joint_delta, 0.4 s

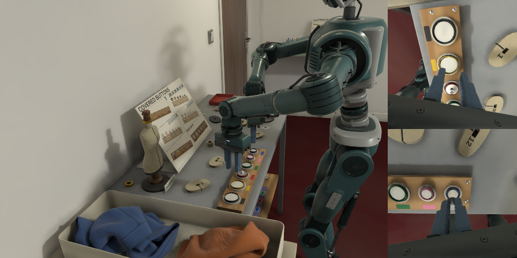R joints 80 -14 -104 79 -97 77 -99, 335 156 81, 0 0 -100, 25 -97 0, 10. L joints 85 87 -105 114 -98 72 -80, 342 418 102, -1 0 -100, 95 -31 -1, 26. Torso joints 480. Base. Camera 66 1317 661, 38 -83 -40, -92 -38 -8

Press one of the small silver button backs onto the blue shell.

R489500490492492490496490 L500500500500500500500500
